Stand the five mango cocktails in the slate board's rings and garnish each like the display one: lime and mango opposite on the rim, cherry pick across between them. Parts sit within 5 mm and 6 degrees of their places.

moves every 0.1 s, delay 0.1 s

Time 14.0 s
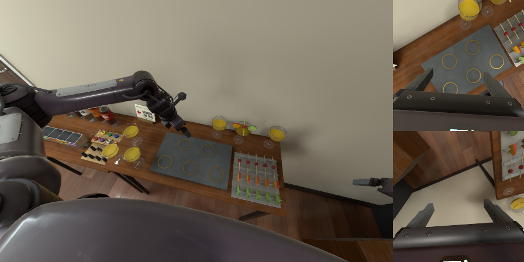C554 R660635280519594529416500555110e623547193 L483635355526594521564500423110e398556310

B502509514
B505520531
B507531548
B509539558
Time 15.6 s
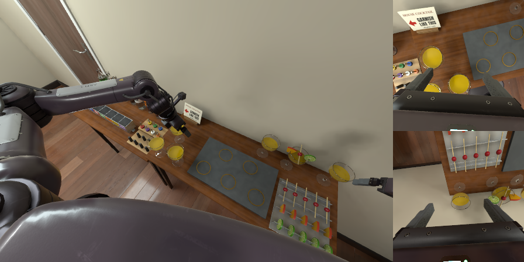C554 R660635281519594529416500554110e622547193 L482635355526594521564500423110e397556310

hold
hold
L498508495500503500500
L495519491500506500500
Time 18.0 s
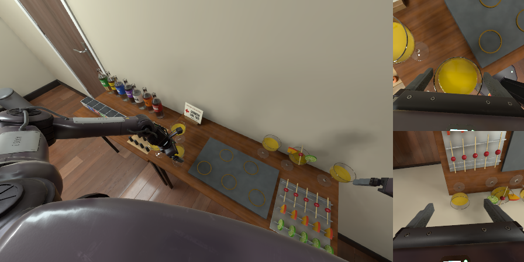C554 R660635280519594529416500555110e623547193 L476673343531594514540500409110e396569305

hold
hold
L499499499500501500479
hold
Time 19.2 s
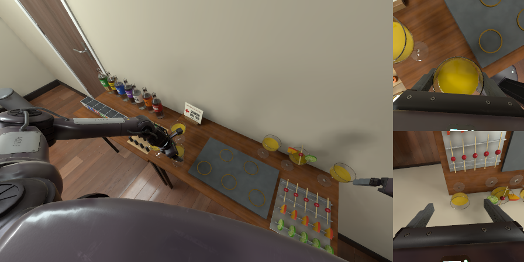C554 R660635280519594529416500555110e623547193 L476674342531594514540500409095e396569304

L517483491
L527487487500501500500
L534490485e518504514
L538493483500501499500e523506516
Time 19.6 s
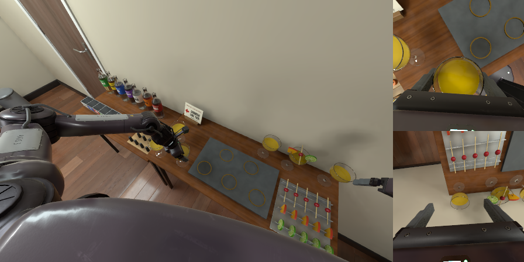C554 R660635280519594529416500555110e623547193 L483667339531594514540500408095e398568306

L539495482500501499500e526508516
L538497480500501500500
L538497481500501500500
L538498481
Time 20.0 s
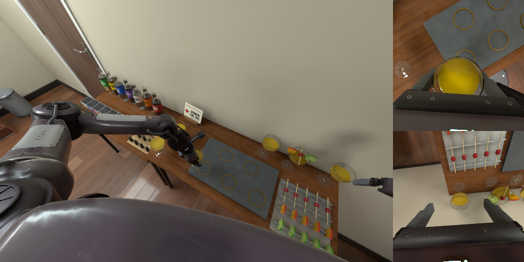C554 R660635280519594529416500555110e622547193 L502665330531594513538500408095e408572313

L539499481500501499500
L538500482e537510510
L538499482500501500500e539508509
L538499481e540509507
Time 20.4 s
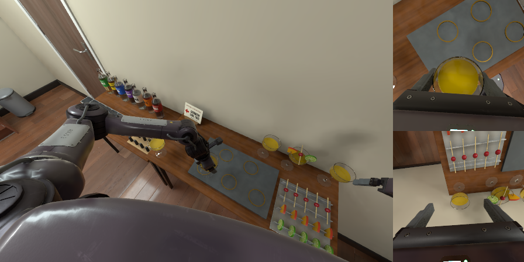C554 R660635280519594529416500555110e622548193 L519665323532594513537500407095e423577317

L539499481500501500500e540510504
L538499481e541509501
L537499482501501499500e540507499
L532500484
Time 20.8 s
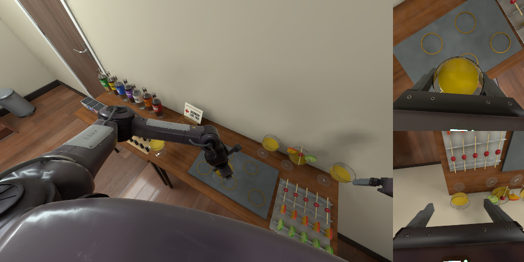C554 R660635280519594529416500555110e622547193 L537666315531594512536500407095e440581319

L525501487500501500500
L515504492
L506507496
L500506498
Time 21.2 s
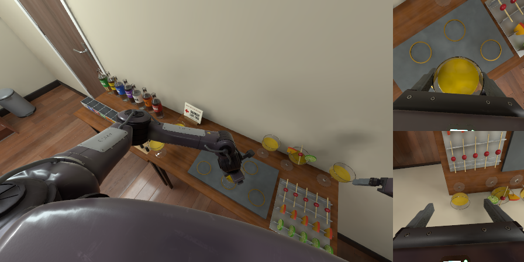C554 R660635281519594529416500555110e622547193 L546668310531594512535500406095e451584317

hold
hold
hold
R499499499 L499499499
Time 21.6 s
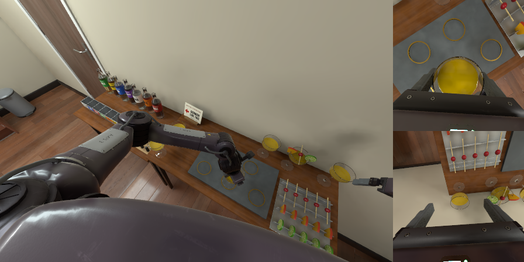C554 R660635281519594529416500555110e622547193 L547669310532594512535500406095e452585317

L499500499
L498502499
L498503499
L498503499
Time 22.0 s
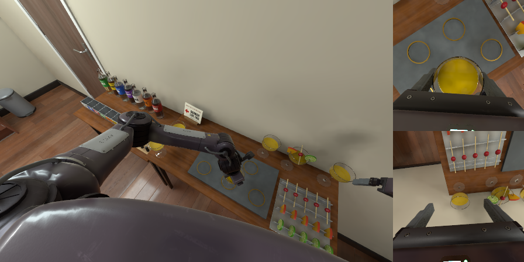C554 R660635281519594529416500555110e622547193 L546670310532594512535500406095e452585317

L498502499
L499501499
hold
hold
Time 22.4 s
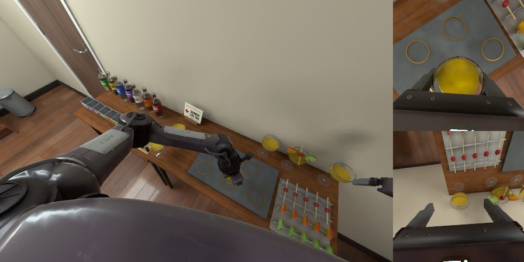C554 R660635281519594529416500555110e622547193 L546671310532594512535500406095e452586316

hold
L498501499500500500507
L498503499
L498504499
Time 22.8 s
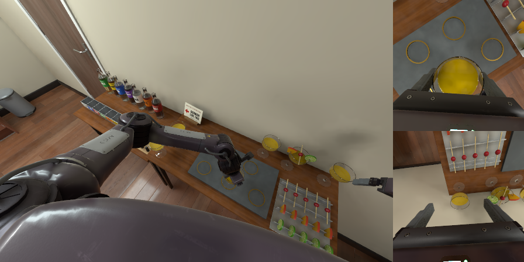C554 R660635281519594529416500555110e622547193 L547671310532594512535500406095e452586316

L499507499500500500510
L499507499500500500503
hold
hold
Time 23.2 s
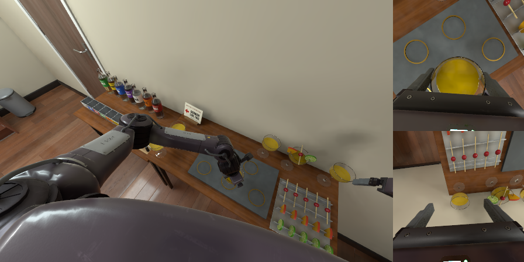C554 R660635281519594529416500555110e622547193 L547673310532594512535500406105e453586316

hold
hold
L498497499500500500512
L499487499
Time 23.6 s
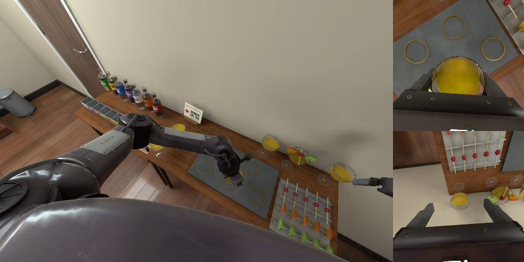C554 R660635281519594529416500555110e622547193 L546673310532594512535500406098e452586316

L499476500
L497467501e499486508
L492464502500499500500e496484509
L479474508500497500500e483488507
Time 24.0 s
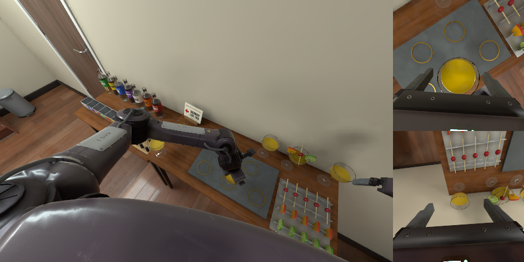C554 R660635281519594529416500555110e622547193 L546664310532594512535500406110e451583318

L466487515500494500500
L457494520500493499500
L452496522501492499500
L451497522501492500500
